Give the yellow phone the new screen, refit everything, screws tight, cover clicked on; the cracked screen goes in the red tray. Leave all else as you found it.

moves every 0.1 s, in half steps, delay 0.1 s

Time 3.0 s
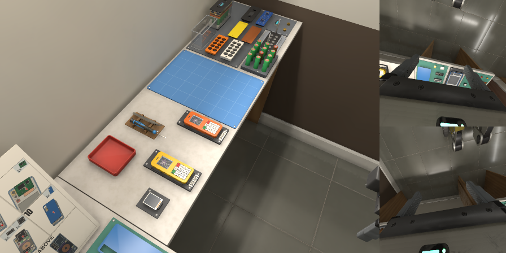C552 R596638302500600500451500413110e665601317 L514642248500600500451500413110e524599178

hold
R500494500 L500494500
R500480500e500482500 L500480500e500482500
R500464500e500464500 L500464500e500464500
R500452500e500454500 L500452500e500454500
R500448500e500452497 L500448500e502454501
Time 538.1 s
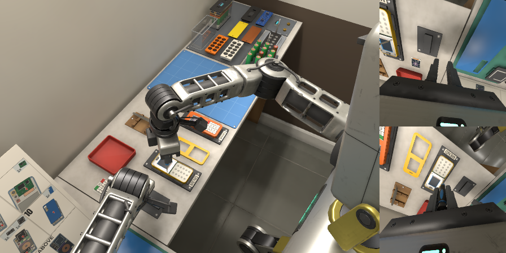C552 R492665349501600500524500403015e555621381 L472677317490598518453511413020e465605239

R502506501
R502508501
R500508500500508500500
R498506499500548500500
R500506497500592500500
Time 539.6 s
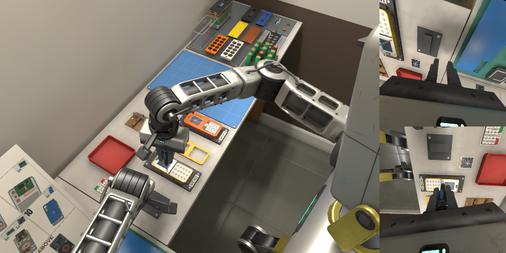C552 R491665348500600499412500547015e555622381 L472677317490598518453511413020e465605239

R498506503500620500500
R498506503500622500500
R499506504501622498500
R499506504501620498500
R501506506500620500500
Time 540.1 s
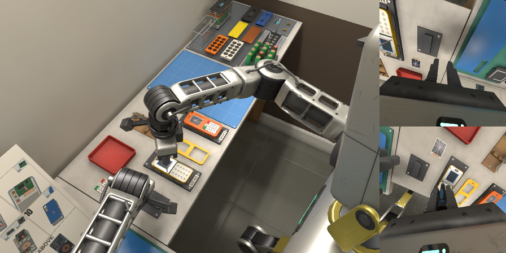C552 R491666349500600500501500600015e555622381 L472677317490598518453511413020e465605239

R502506504502620501500
R502506504501620498500
R502506504501622498500
R503506502501622498500
R503506502501620498500
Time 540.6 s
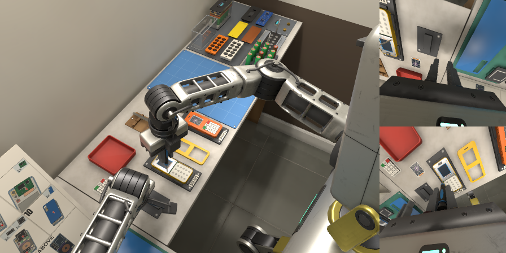C552 R491666349500600500594500535015e555621381 L472677317490598518453511413020e465605239

R503506502500620500500
R504506501500620500500
R503506500501622498500e500510500
R503506500501614498500
R503506500500572500500
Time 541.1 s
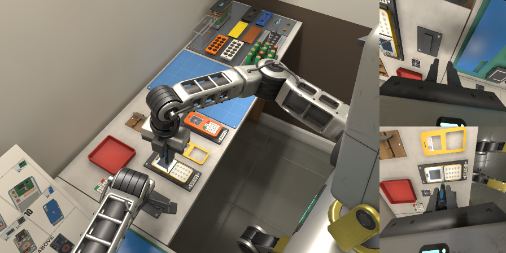C552 R492666349500600501582500443015e555622381 L472677317490598518453511413020e465605239

R502506501500528500500
hold
hold
R500498500
R500492500500492500500
R499492502500452500500
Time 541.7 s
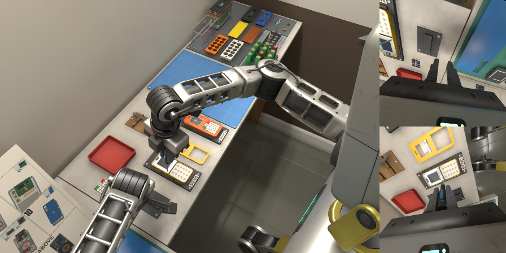C552 R492665349500600500576500435015e556622382 L472677317490598518453511413020e465605239

R499496502500408500500
R497500500500386500500
R497500500500382500500
R497500500500382500500
R496500499500382500500
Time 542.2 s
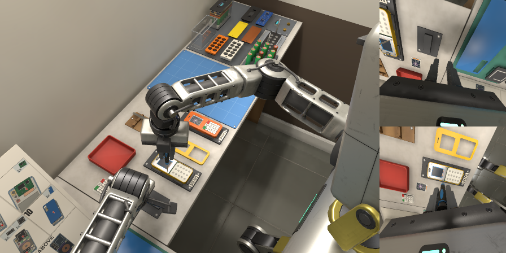C552 R491664350500600500597500526015e555621381 L472677317490598518453511413020e465605239

R497500498500382500500
R498500499500380500500
R498500499500380500500
R498500499500382500500
R500500497502382501500
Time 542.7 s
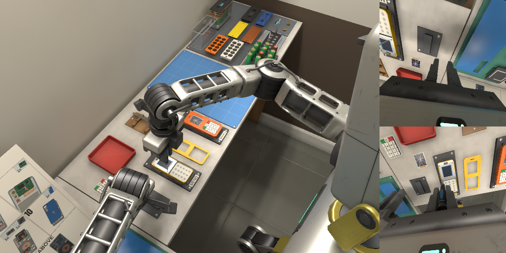C552 R491664349500600500532500595015e555621381 L472677317490598518453511413020e465605239

R501500496500382500500
R501500496500382500500
R500500497500380500500
R501500498500380500500
R502500497500382500500
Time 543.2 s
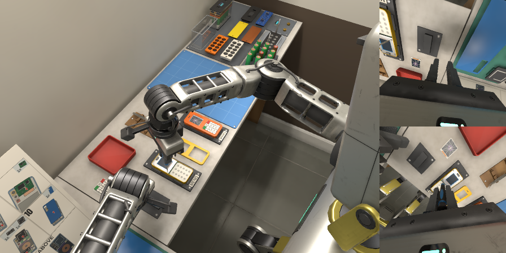C552 R491664348500600500423500564015e555621381 L472677317490598518453511413020e465605239

R504500498500382500500
R503500500500380500500
R503502500500380500500
R503502500500382500500
R503500502500382500500
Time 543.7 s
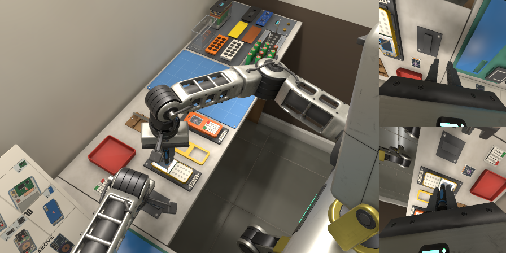C552 R492665348500600500408500461015e555621381 L472677317490598518453511413020e465605239

R503500502500382500500
R503500502501382498500
R503500502501380498500
R500500503500380500500
R500500503500390500500
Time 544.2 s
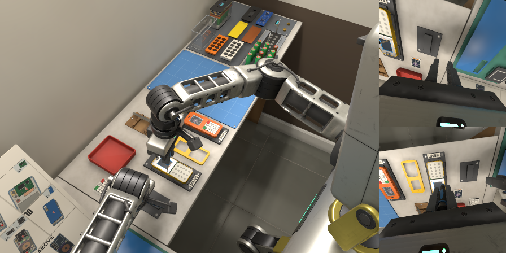C552 R493665349501600500481500402015e556621381 L472677317490598518453511413020e465605239

R499500502500430500500
hold
R500500500500496500500
hold
hold
R500502500500500500500
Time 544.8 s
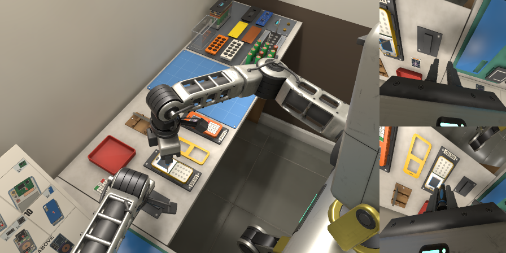C552 R492665349500600500523500403015e556621381 L472677317490598518453511413020e465605239

R500506500
R500510500
R500512500500508500500
R500514500500548500500
R500514497500592500500
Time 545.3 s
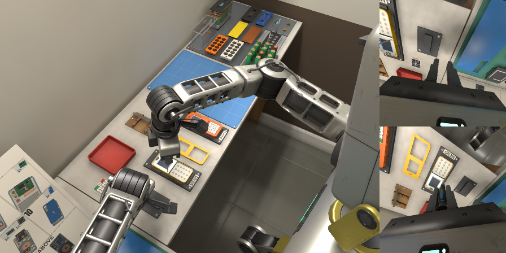C552 R492665349500600500510500400015e556621382 L472677317490598518453511413020e465605239

R500514497500614500500
R498514499500620500500
R497514500498620499500
R497514500498620499500
R497514500500622500500
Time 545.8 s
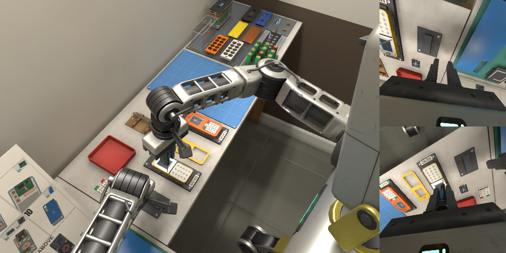C552 R492665348500600499418500443015e555621381 L472677317490598518453511413020e465605239

R497514500500622500500e500514500
R498514503501620498500 Le502494501
R498514503500620497500
R499514504500620500500
R500514503500620500500
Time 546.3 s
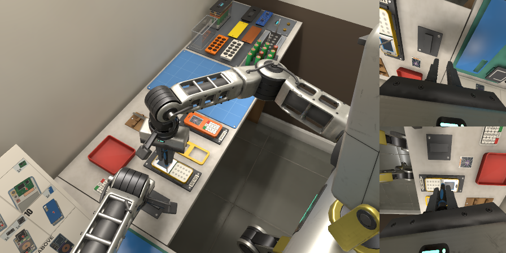C552 R491665348499600499412500547015e555622381 L472677317490598518453511413020e465604239

R500514503501620498500
R500514503500620497500e500514500
R502514504500620497500
R503514502500622497500
R503514502500622497500
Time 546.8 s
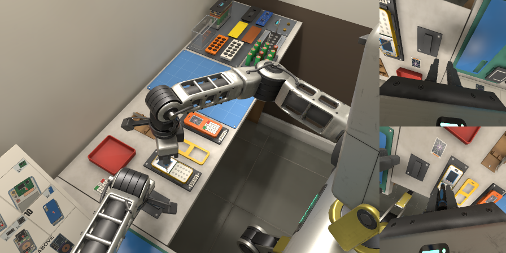C552 R491665349499600500502500600015e555623381 L472677317490598518453511413020e465604239

R503514502500620497500
R504514501500620497500
R503514500500620497500
R503514500500620497500
R503514500498620499500
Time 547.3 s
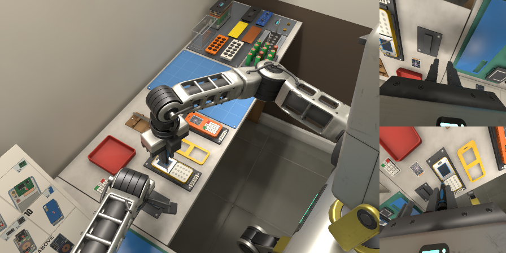C552 R491665349499600501590501544015e555623381 L472677317490598518453511413020e465604239

R503514500498620499500
R503514500498620499500
R501514498500620497500
R501514498498614499500
R500514500498572499500
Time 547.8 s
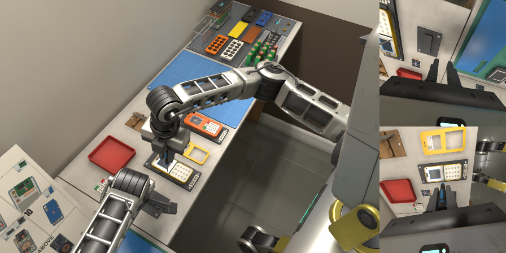C552 R492665349500600501582501442015e555623381 L472677317490598518453511413020e465604239

R500514500498528499500
hold
hold
R500504500
R500494500500492500500
R500492500500452500500
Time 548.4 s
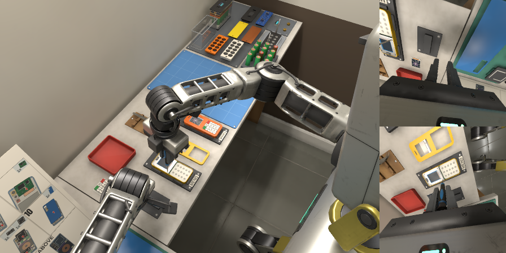C552 R492665349500600500575500433015e555623381 L472677317490598518453511413020e465604239

R500494500500408500500
R500498500500386500500
R500500500500382500500
R500500500500382500500
R499500502500380500500
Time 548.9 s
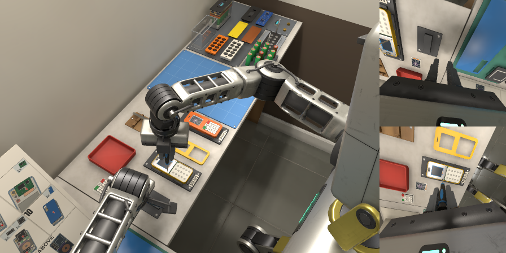C552 R492664349500600500599500515015e555622381 L472677317490598518453511413020e465604239

R499500502502380501500
R498500499502382501500
R498500499500382500500
R498500499500380500500
R500502500500380500500
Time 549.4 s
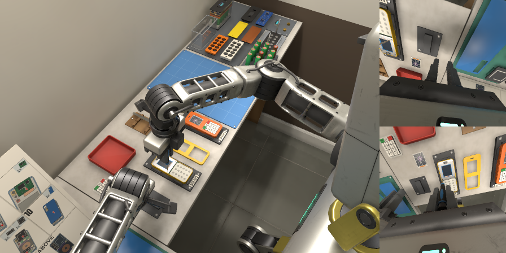C552 R491664349500600500532500595015e555622381 L472677317490598518453511413020e465604239

R500502500500380500500
R500500500500382500500
R501500498500382500500
R501500498500380500500
R500500500500380500500
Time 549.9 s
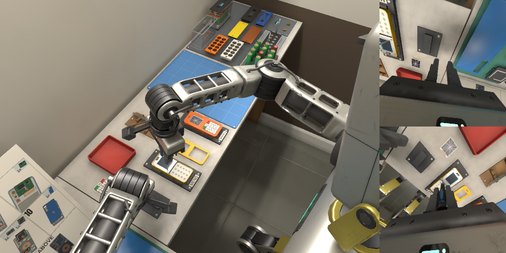C552 R492665349500600500430500572015e555622381 L472677317490598518453511413020e465604239

R500500500500382500500
R501500498500382500500
R501500498500380500500
R500500500500380500500
R502502501501382498500
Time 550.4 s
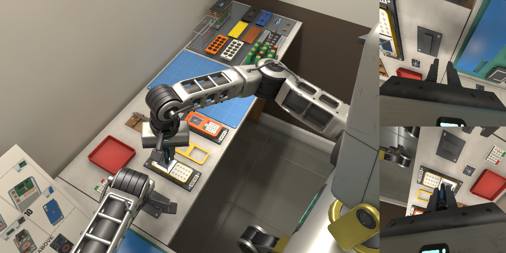C552 R492665349500600500404499471015e555621381 L472677317490598518453511413020e465604239

R502502501501382498500
R500500500500380500500
R500500500500380500500
R502500501500380500500
R502500501500390500500
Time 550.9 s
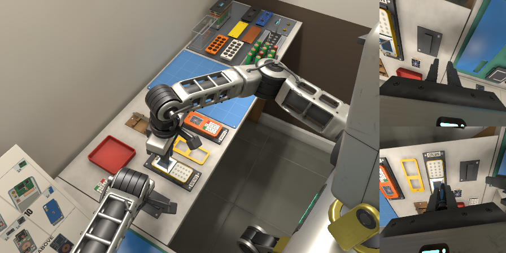C552 R492665349500600500493500400015e555621381 L472677317490598518453511413020e465604239

R500500500500430500500
hold
R500500500500496500500
hold
hold
R500502500500500500500
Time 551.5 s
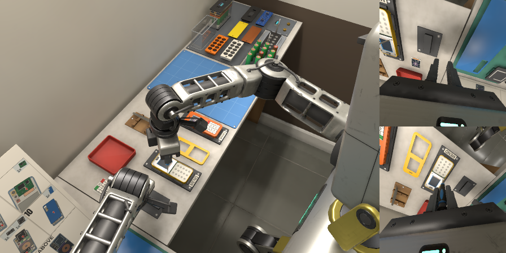C552 R492665349500600500524500403015e555621381 L472677317490598518453511413020e465604239

R500506500
R500512500
R500514500500508500500
R500514500500548500500e500516500
R500514500500592500500
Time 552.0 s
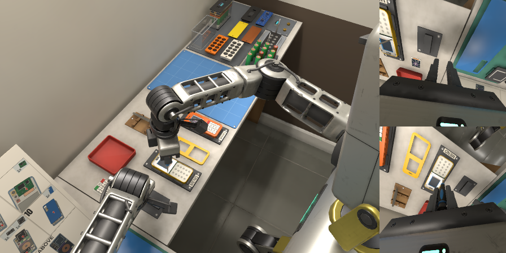C552 R492665349500600500510500401015e555622381 L472677317489598518453511413020e465604239

R498514499498614499500
R497514500498620499500
R497514500498622499500
R500514500500620500500
R500514500501620498500
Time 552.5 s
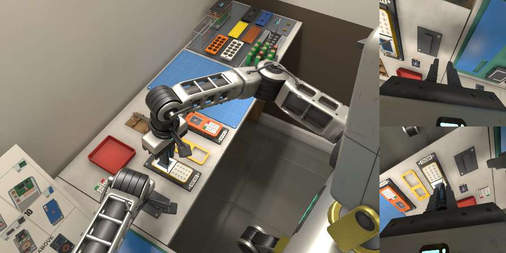C552 R492665349500600500418499443015e555623381 L472677317490598518453511413020e465605239

R499514502501620498500
R499514502498622499500
R499514502500622500500
R499514502500620500500
R499514502501620498500
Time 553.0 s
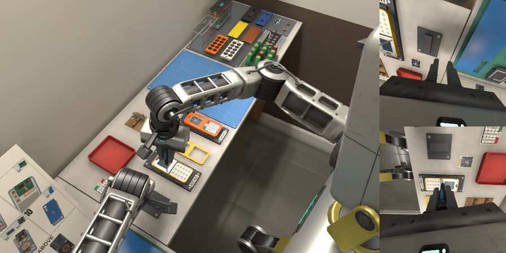C552 R491666349499600500412500547015e555623381 L472677317490598518453511413020e465605239

R500514503500620500500e499516502
R500514503500620500500
R500514503498620499500
R500514503500622497500
R500514503501622498500
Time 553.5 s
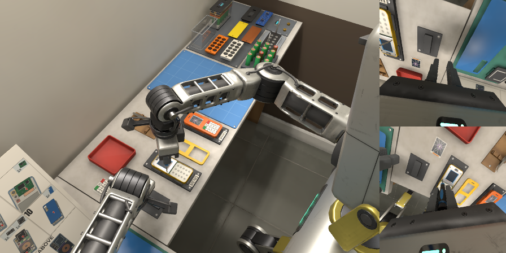C552 R491666349499600500512500599015e555624381 L472677317490598518453511413020e465604239

R502514501501620498500
R502514501500620500500
R502514501498620499500
R503514502500622497500
R503514502500622497500
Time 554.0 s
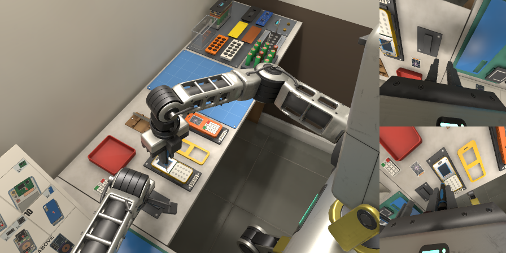C552 R491666349499600500590501544015e555625381 L472677317490598518453511413020e465604239

R502514501500620497500
R502514501500620497500
R503514500500620497500
R504514501500614497500
R504514501500572497500
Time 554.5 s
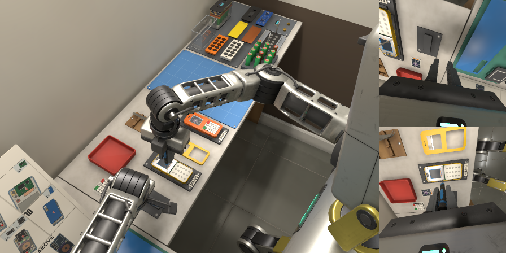C552 R492666349499600501582501442015e555625381 L472677317490598518453511413020e465604239

R503514500500528497500
hold
hold
R503502500
R503494500498492496500e500486500 Le500500500
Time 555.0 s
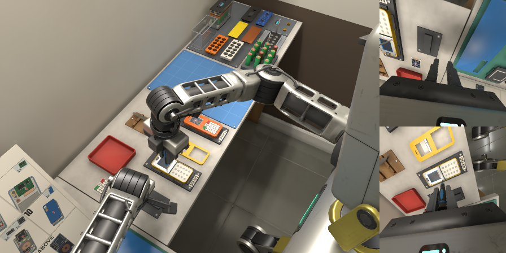C552 R492666349499600501574501433015e555625381 L472677317490598518453511413020e465604239

R500492500500452497500
R499494502500408500500
R500498500500386500500
R499500502500382500500
R498500499500382500500
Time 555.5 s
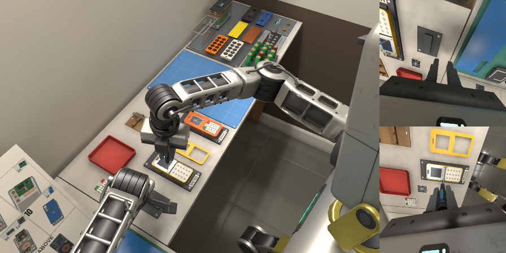C552 R492664349500600501600500504015e555623381 L472677317490598518453511413020e465604239

R498500499500380500500
R498500499500380500500
R500500500500382500500
R500500500500382500500
R500500500499380502500
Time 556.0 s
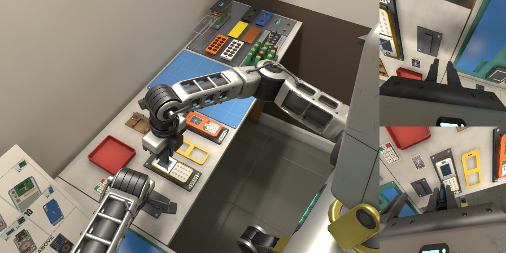C552 R492665349500600500542500591015e555622381 L472677317490598518453511413020e465604239

R498500499500380500500
R498500499500382500500
R498500499500382500500
R500502500500380500500
R500502500500380500500
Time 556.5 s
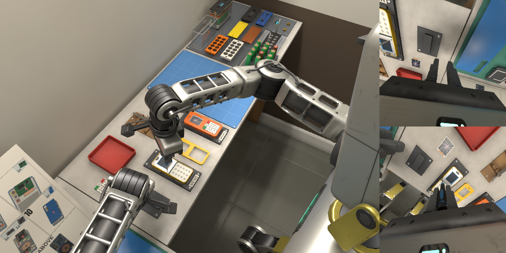C552 R491665349500600500439500579015e555622381 L472677317490598518453511413020e465604239

R501500498500382500500
R501500498500382500500
R503500500500380500500
R502500501500380500500
R500500500500380500500
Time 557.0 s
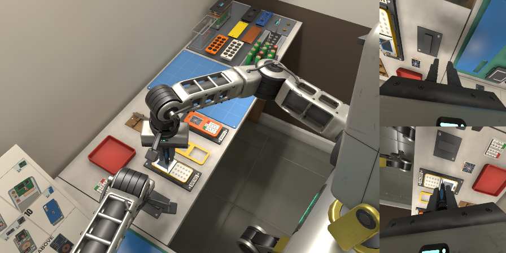C552 R492665349500600500402500482015e555622381 L472677317490598518453511413020e465604239

R500500500500382500500
R501500498500382500500
R502500501501380498500
R502500501501380498500
R502500501500382500500
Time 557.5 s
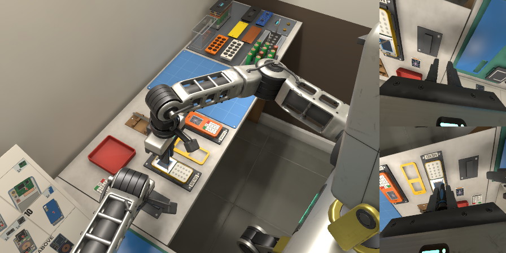C552 R492665349500600500471500404015e555621381 L472677317490598518453511413020e465604239

R502500501500390500500
R500500500500430500500
R500500500500472500500
hold
hold
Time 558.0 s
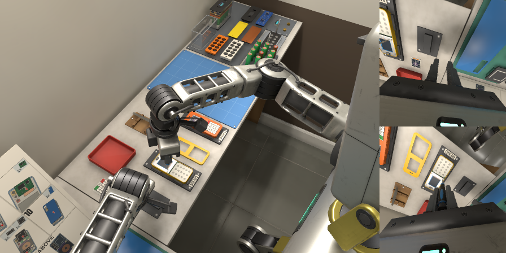C552 R492665349500600500524500403015e555621381 L472677317490598518453511413020e465604239

R500504500
R497508500
R499512502
R500514500500508500500
R500514500500548500500
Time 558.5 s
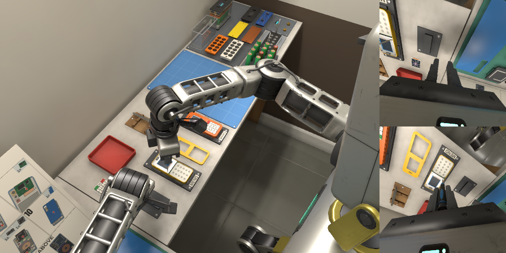C552 R492666349500600500522500403015e555622381 L472677317490598518453511413020e465604239

R500514500498592499500
R498514499498616499500
R498514499500620500500
R498514499500620500500
R498514499498620499500
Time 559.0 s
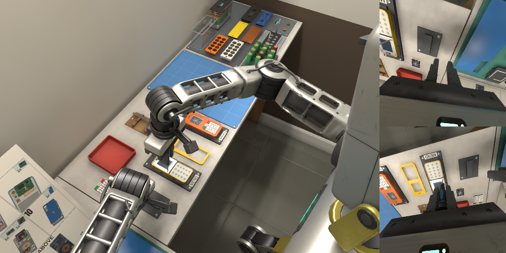C552 R492666349500600500432500426015e555622381 L472677317490598518453511413020e465604239

R498514499498620499500e500514500
R498514499500620500500e502516501
R498514499500620500500
R497514500500622500500
R497514500499622502500
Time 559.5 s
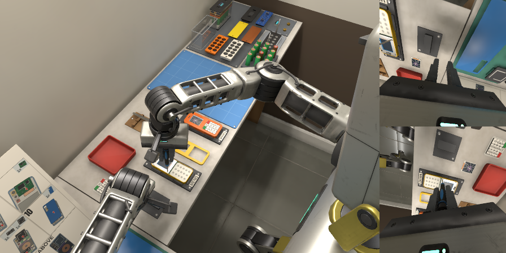C552 R492666349500600500404500526015e555623381 L472677317490598518453511413020e465604239

R497514500499620502500
R498514503500620500500
R498514503500620500500
R498514503502620501500
R500514503502620501500
